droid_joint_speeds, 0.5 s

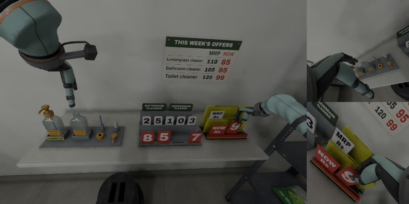R joints -28 79 44 85 105 -74 24, 347 -677 114, 2 6 -100, 92 -38 -1, 1, tips 13 32 104, 17 45 105, 3 45 105. L joints 135 46 -91 93 -113 93 -132, 498 9 338, 0 0 -100, -100 0 0, 81, tips 13 10 103, 18 -89 104, 3 -90 105. Torso joints 245. Base. Camera 140 -46 507, 74 -42 -53, -46 -88 6

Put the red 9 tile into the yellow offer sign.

[0.02, -0.01, -0.05, -0.02, -0.01, 0.02, -0.04, 1.00, 0.000, 0.000, 0.000, 0.000, 0.000, 0.000, 0.000, 0.000, 0.000, 0.00, 0.00, 0.00, 0.00, 0.00, 0.00, 0.00, 0.00, 0.000, 0.000, 0.000, 0.000, 0.000, 0.000, 0.000, 0.000, 0.000, 0.000, 0.000, 0.000, 0.000]
